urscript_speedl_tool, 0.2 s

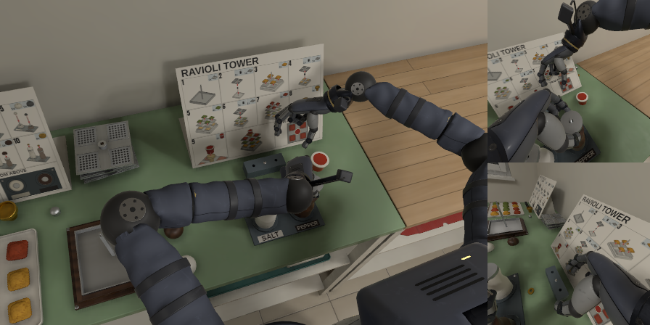R 194 863 611, -22 89 -40, -87 1 49, 64, tips 15 7 124, 24 86 125, 7 86 125, -10 40 66, -21 40 60. L 234 846 462, 45 89 7, 15 0 -99, 28, tips 16 -17 124, 15 -74 125, 6 -45 63, -10 -43 56, -22 -42 51. Base. Camera 1015, 6 85 52, 100 -7 0

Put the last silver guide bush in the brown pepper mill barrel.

speedl(in_tool([0.000, 0.000, 0.000, 0.00, 0.00, 0.00]), a=5) # right
rq_move(84) # right
set_thumb([0.000, 0.000, 0.000]) # right
set_index([0.000, 0.000, 0.000]) # right
set_middle([0.000, 0.000, 0.000]) # right
set_ring([0.000, 0.000, 0.000]) # right
set_little([0.000, 0.000, 0.000]) # right
speedl(in_tool([-0.015, 0.005, 0.029, 0.00, 0.00, 0.00]), a=5) # left
rq_move(223) # left
set_thumb([0.000, 0.000, 0.000]) # left
set_index([0.000, 0.000, 0.000]) # left
set_middle([0.000, 0.000, 0.000]) # left
set_ring([0.000, 0.000, 0.000]) # left
set_little([0.000, 0.000, 0.000]) # left
set_base([0.000, 0.000, 0.00])
